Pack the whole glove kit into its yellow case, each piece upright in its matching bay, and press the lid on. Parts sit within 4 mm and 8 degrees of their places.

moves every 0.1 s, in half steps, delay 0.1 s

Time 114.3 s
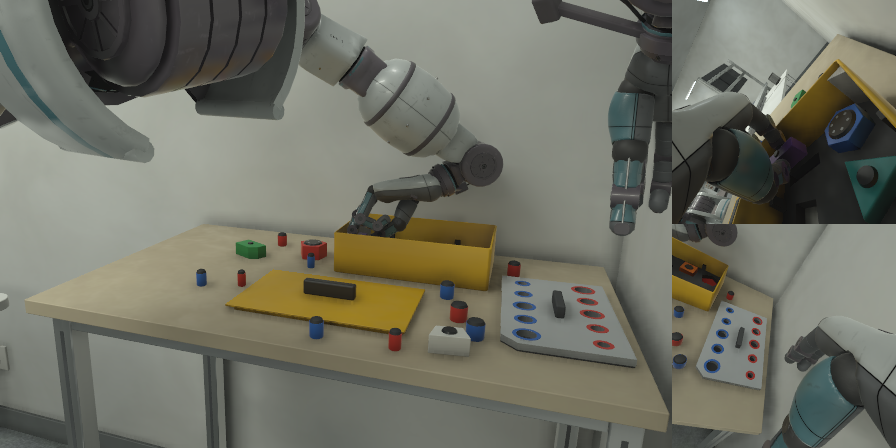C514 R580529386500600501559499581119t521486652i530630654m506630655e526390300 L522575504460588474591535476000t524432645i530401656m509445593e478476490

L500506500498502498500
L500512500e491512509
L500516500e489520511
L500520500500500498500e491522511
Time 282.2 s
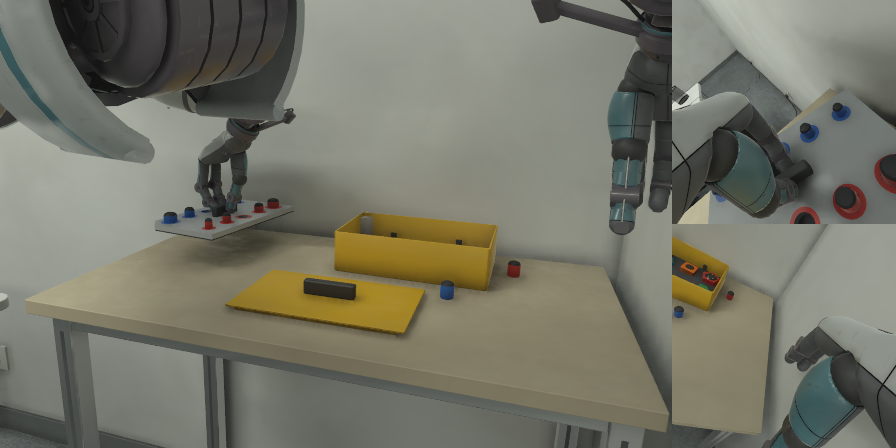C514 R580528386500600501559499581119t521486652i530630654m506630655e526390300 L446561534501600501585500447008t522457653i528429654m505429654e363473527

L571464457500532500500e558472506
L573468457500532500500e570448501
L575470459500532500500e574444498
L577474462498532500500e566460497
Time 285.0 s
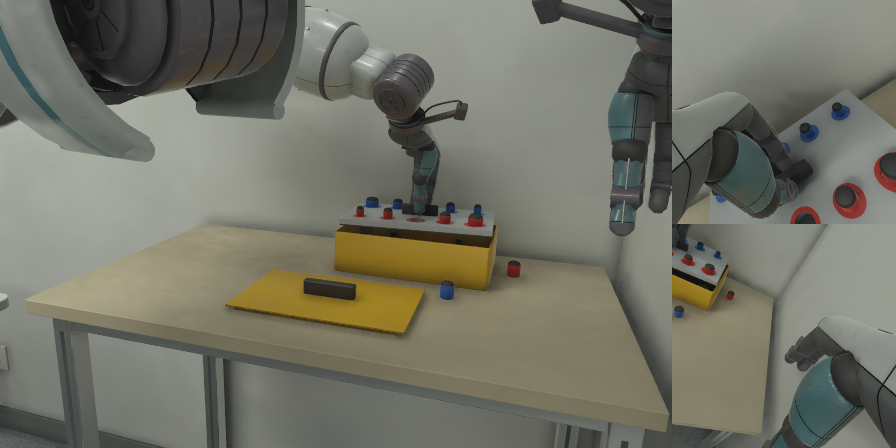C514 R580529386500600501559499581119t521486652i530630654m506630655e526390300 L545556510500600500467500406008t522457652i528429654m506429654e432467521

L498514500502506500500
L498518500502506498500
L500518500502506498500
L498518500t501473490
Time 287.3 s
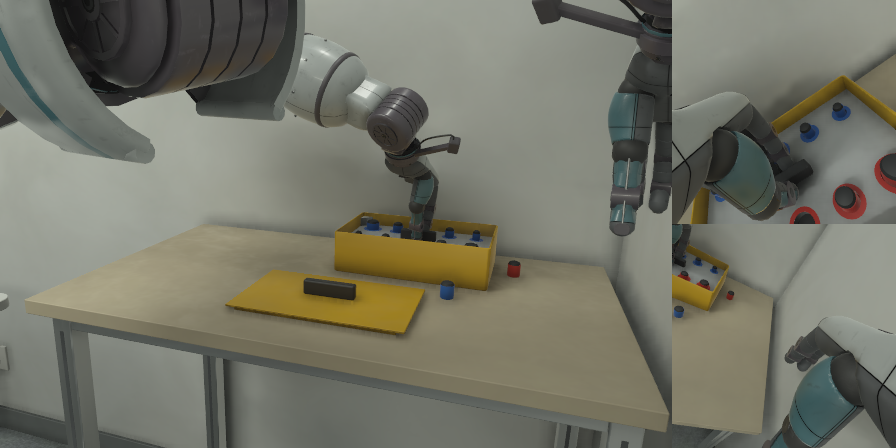C514 R580529386500600501559499581119t521486652i530630654m506630655e526390300 L545569510501600502462502407013t521460653i529426654m506427654e433474521

Lt500506500i501493500
Lt500503500
Li501499501
hold
L500492500t500499500
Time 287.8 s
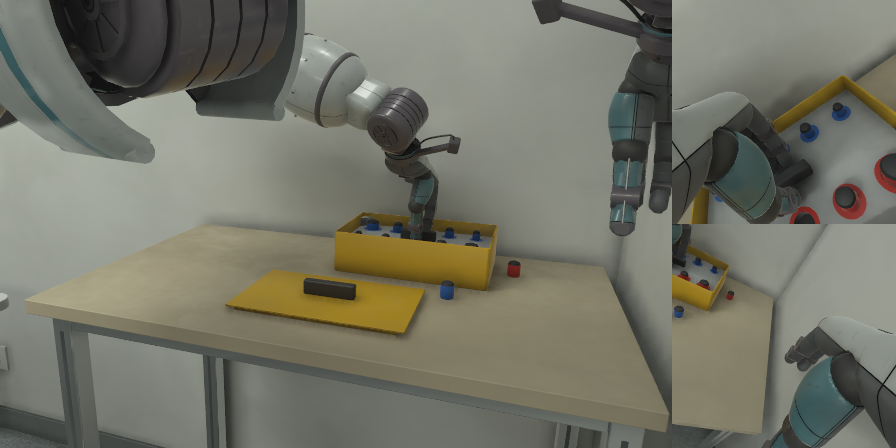C514 R580529386500600501559499581119t521486652i530630654m506630655e526390300 L545569510501600502462502407028t521467653i529418655m506418654e433474521

L500480500
L500470500e494478500
L500464500e496472498
L500470500e494480500
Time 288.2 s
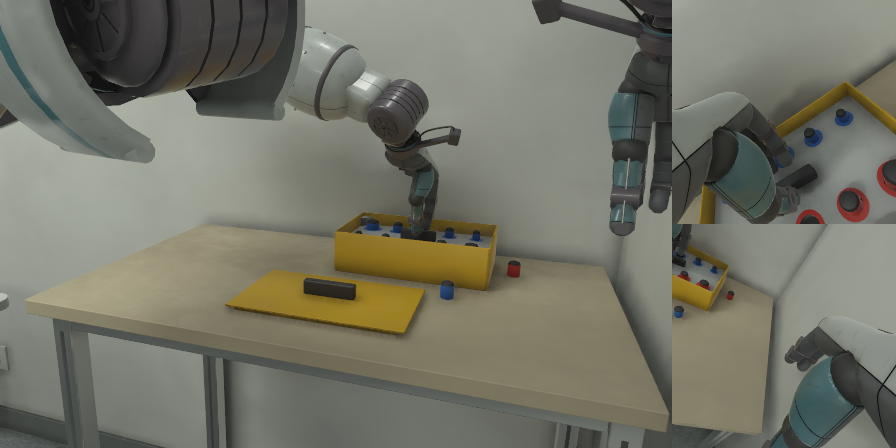C514 R580529386500600501559499581119t521486652i530630654m506630655e526390300 L545565510501600502462502407027t521466653i530418655m506418654e432472521

hold
L500498500
hold
L500500500
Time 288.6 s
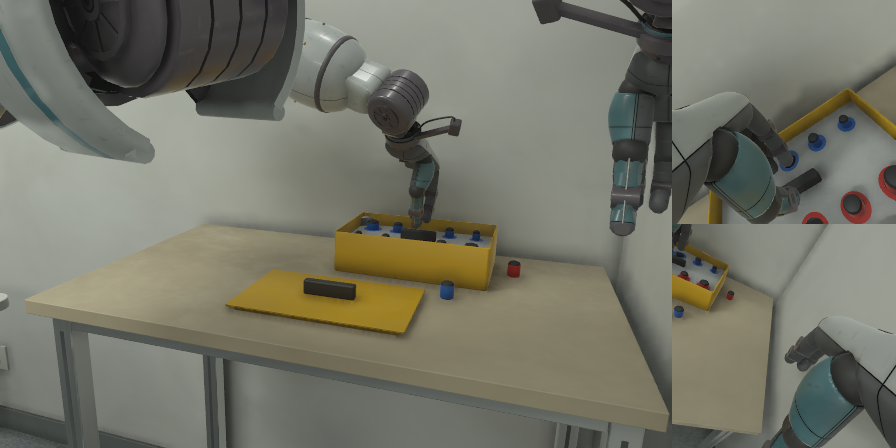C514 R580529386500600501559499581119t521486652i530630654m506630655e526390300 L545562510501600502462502407027t521466653i530418655m506418654e431470521

L506500498500502500500t500504501i500496500m500496501
L516496495500504500500
L533494490500508500500t500504500
L549492484500512500500m500499500
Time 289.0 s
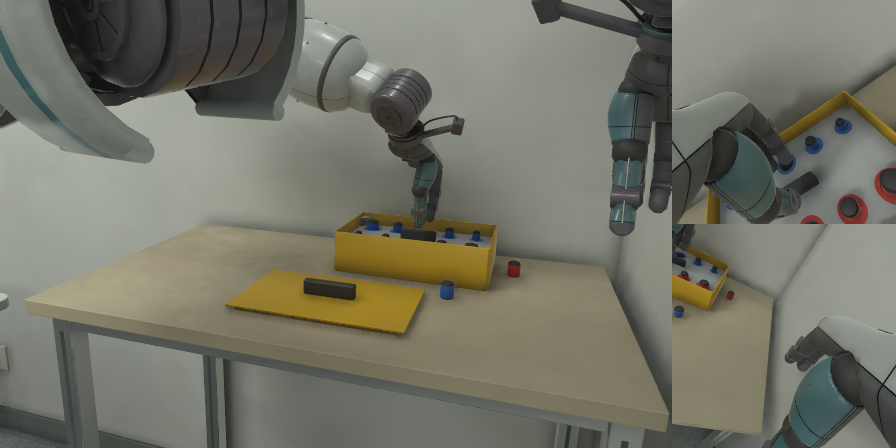C514 R580529386500600501559499581119t521486652i530630654m506630655e526390300 L547561509501600502461502408034t521469654i530415655m506415655e432470521

L568490479500516500500e550498478
L586486474500520500500e560494470
L598484471500522500500e565500467
L603488470500524500500e567512465
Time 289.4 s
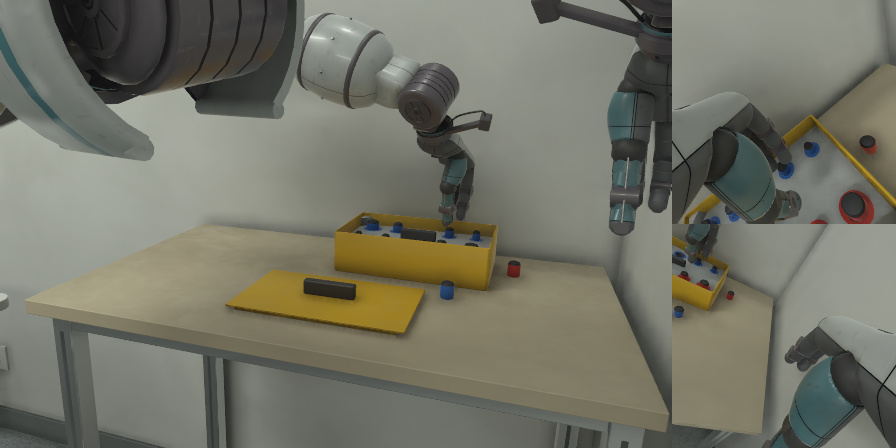C514 R580529386500600501559499581119t521486652i530630654m506630655e526390300 L563559505500600501449501414036t521470653i530414655m506414655e442469517

L598494471498524500500e567514463
L592498473498522500500
L580506476500518498500
L562514481500514498500
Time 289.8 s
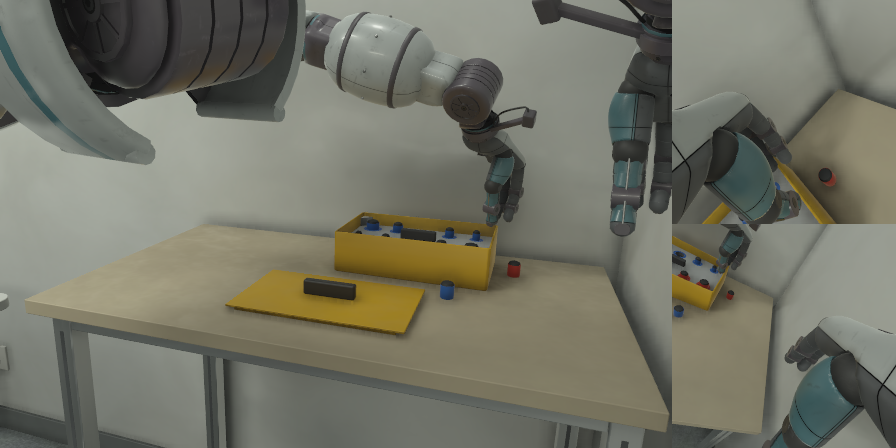C514 R580529386500600501559499581119t521486652i530630654m506630655e526390300 L583558498499600500436500423036t521470653i530414655m506414655e456472509

L539532489500510498500e527524482
L518548497e515528491
L504552500e508530497
L498542502e502524500
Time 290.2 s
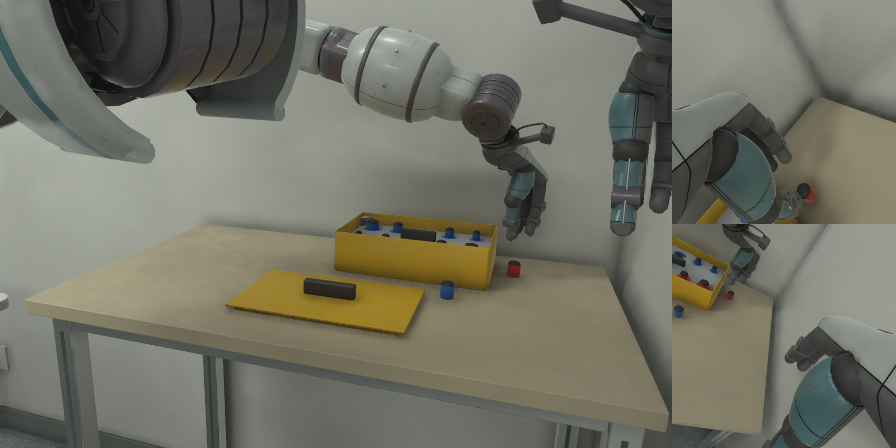C514 R580529386500600501559499581119t521486652i530630654m506630655e526390300 L590565496499600500432500427036t521470653i530414655m506414655e463478504

L498528500
hold
hold
hold
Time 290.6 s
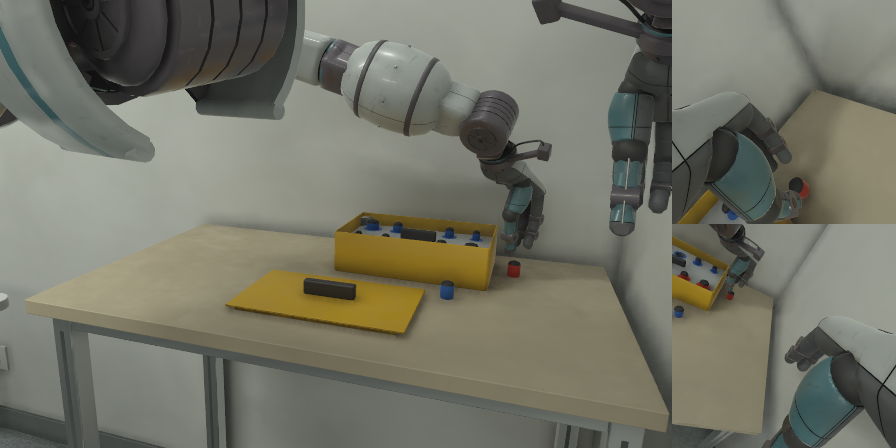C514 R580529386500600501559499581119t521486652i530630654m506630655e526390300 L590570496500600500432500427036t521470653i530414655m506414655e464482504

hold
L500512502
L500526502
L500540500
L500542500
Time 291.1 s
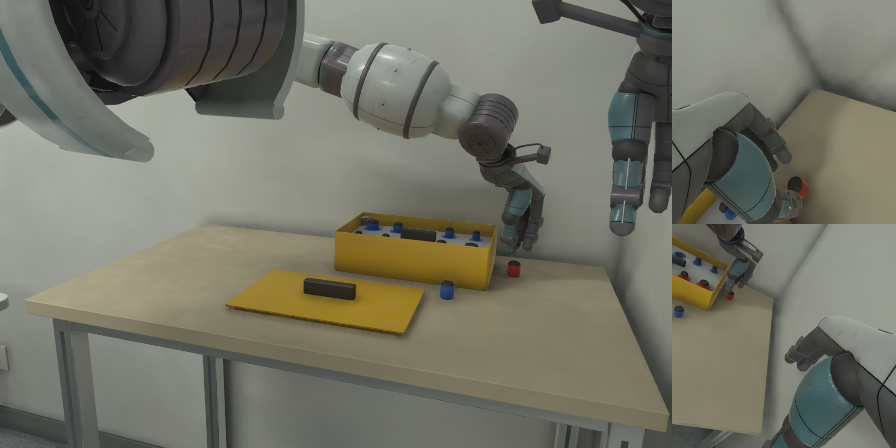C514 R580529386500600501559499581119t521486652i530630654m506630655e526390300 L590572497500600501432500427036t521470653i530414655m506414655e464483504

L500536500500500498500e506516496
L502526500
L500514500
hold
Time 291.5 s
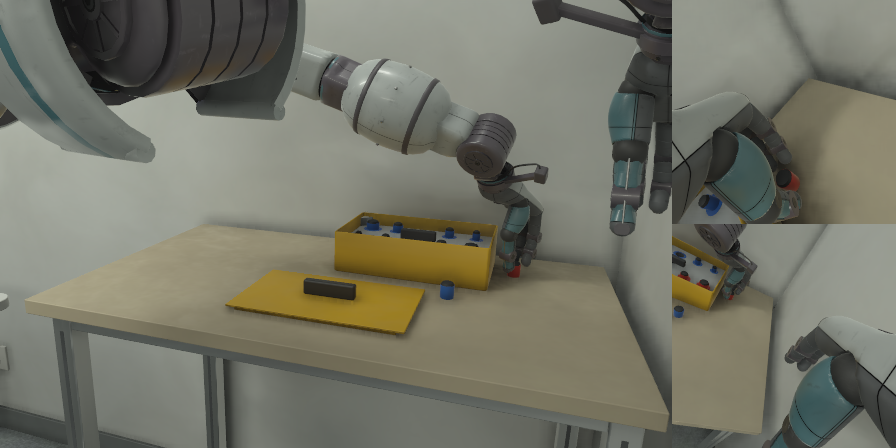C514 R580529386500600501559499581119t521486652i530630654m506630655e526390300 L590579497501600500432501427036t521470653i530414655m506414655e465487503

hold
hold
Lt500497500i500505500m500504500
Lt500495500i500506500m500506500
Li500506500m500506500
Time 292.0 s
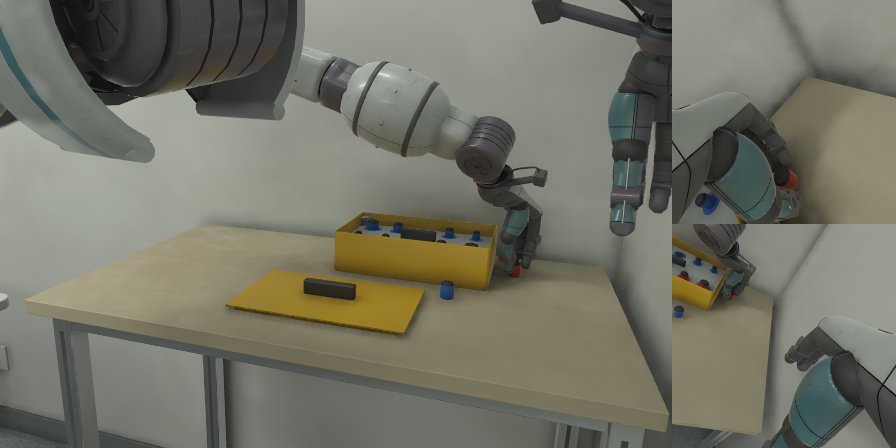C514 R580529386500600501559499581119t521486652i530630654m506630655e526390300 L590580497501600500432501427032t521469653i530417655m506416655e465488503

Lt500496500i500506499m500506499
Lt500497500i500506499m500506499
Lt500497500i500506500m500505500
Lt500496500m500504500
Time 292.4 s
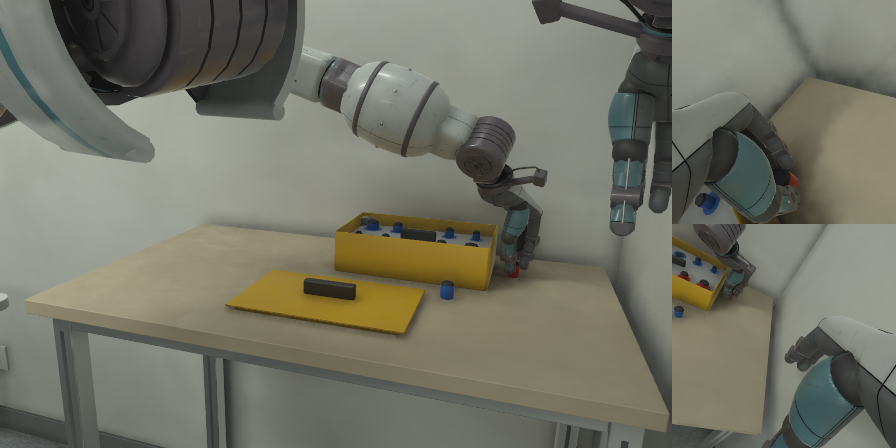C514 R580529386500600501559499581119t521486652i530630654m506630655e526390300 L590580497501600500432501427019t521464653i529424654m506424654e465487503

Lt500501500i500504500m500505500
Lt500497499i500502499m500501499
Lt501491498i500505498m500502499
Lt502483496i500508497m501502498
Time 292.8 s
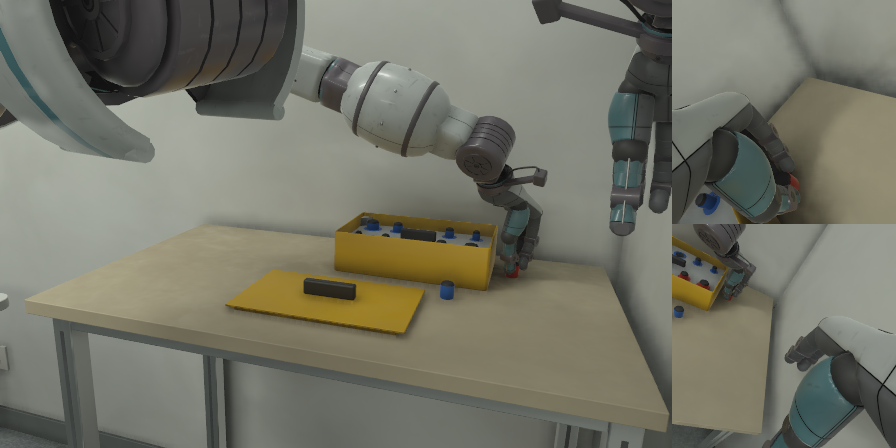C514 R580529386500600501559499581119t521486652i530630654m506630655e526390300 L590580497501600501432501427017t521465653i530427655m505427655e465487503

Lt502483495i500509497m501504498
L500494500i500510497m501506498
L500484500t501485496
L500470500i499511496
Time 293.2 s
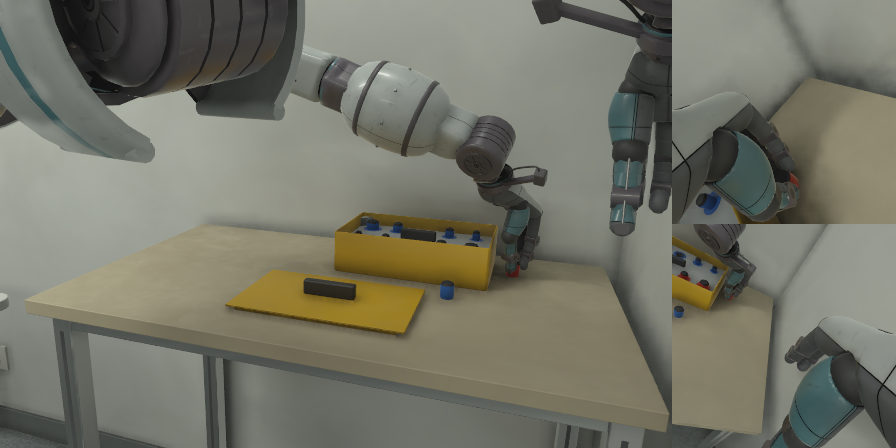C514 R580529386500600501559499581119t521486652i530630654m506630655e526390300 L590580497501600501432501427014t522461653i530427654m506426654e465487503

L500456500
L500438500e496464504
L500422500e492448503
L494420500500502500500
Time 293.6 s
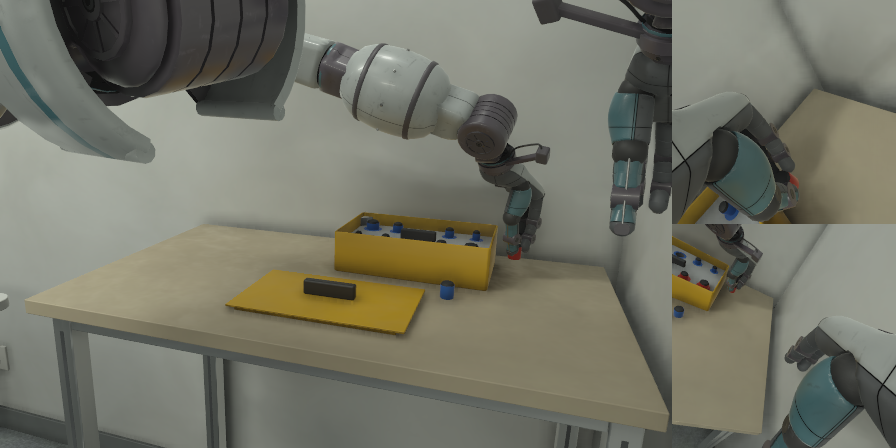C514 R580529386500600501559499581119t521486652i530630654m506630655e526390300 L590569497501600501432501427014t521462653i530428654m506427654e463483504

L482430501500508500500
L464448499500518502500
L446462502498528502500e433468541
L432476503498536500500e418472548
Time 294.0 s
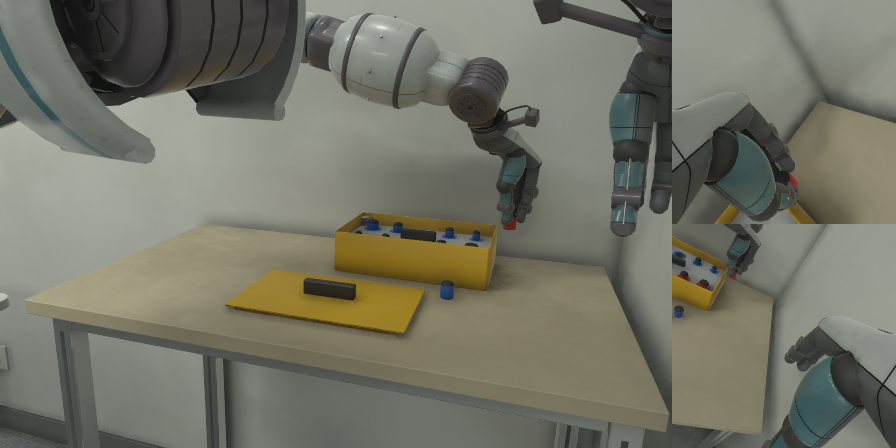C514 R580529386500600501559499581119t521486652i530630654m506630655e526390300 L585556496501600501426501433014t521462653i530428654m506427654e458474508

L426486502498538500500
L422498500498538500500
L424502500498540500500
L424506502498540502500e415498536
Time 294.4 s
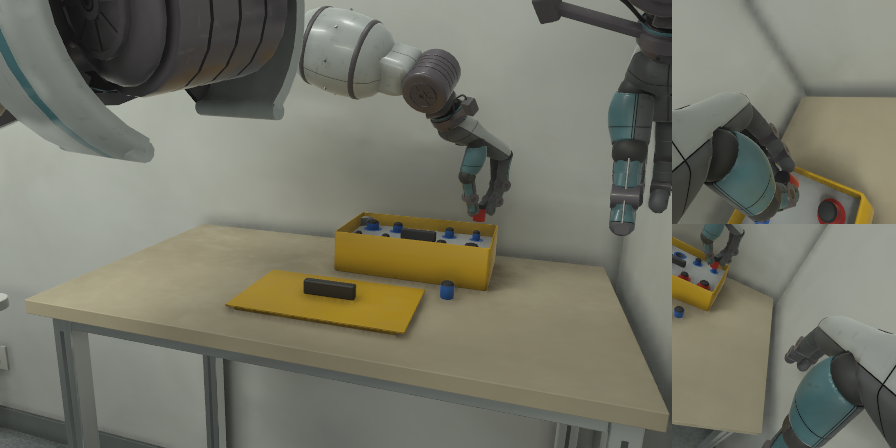C514 R580529386500600501559499581119t521486652i530630654m506630655e526390300 L571553497501600501412502453014t521462653i530428654m506427654e440470517

L424510502498540502500e420498530
L424512500498540500500e422500526
L424516500498538500500
L428516501498536502500
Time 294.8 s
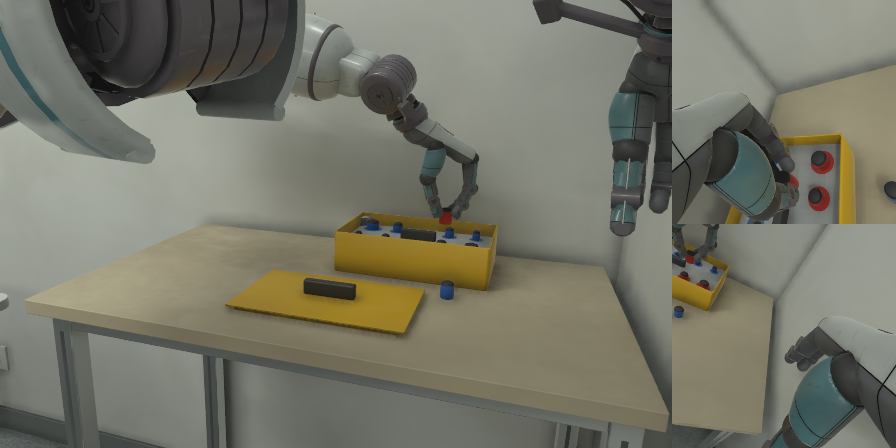C514 R580529386500600501559499581119t521486652i530630654m506630655e526390300 L556555497501600501402501480014t521462653i530428654m506427654e423470524

L436518501498534502500
L450516502498528502500
L464514501498520502500
L478508500500512500500e482498503
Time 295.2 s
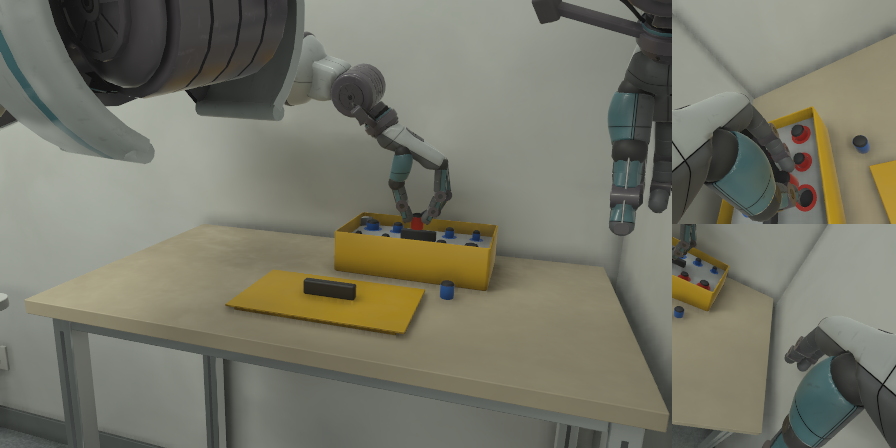C514 R580529386500600501559499581119t521486652i530630654m506630655e526390300 L542558497501600500400501503014t521462653i530428654m506427654e410472528

L490504499500504500500e490496501
hold
hold
hold
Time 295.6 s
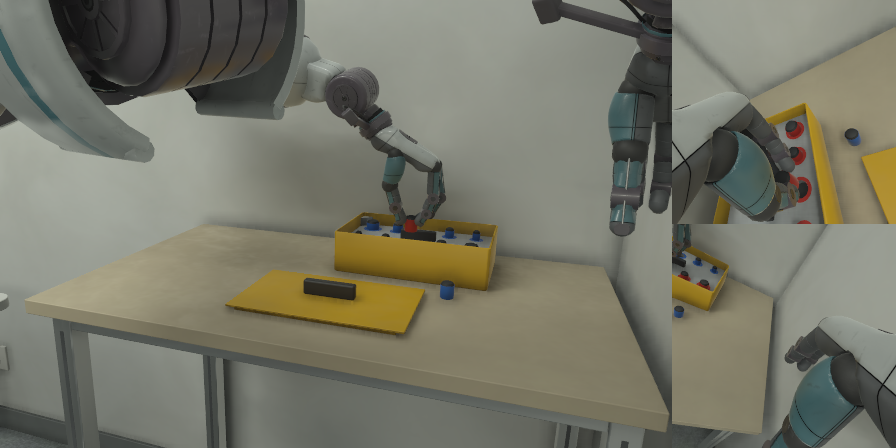C514 R580529386500600501559499581119t521486652i530630654m506630655e526390300 L539559497501600500400501508014t521462653i530428654m506427654e407472528

L504508498502500500500
L506518496506500498500
L506528496506500498500
L502532498504500498500
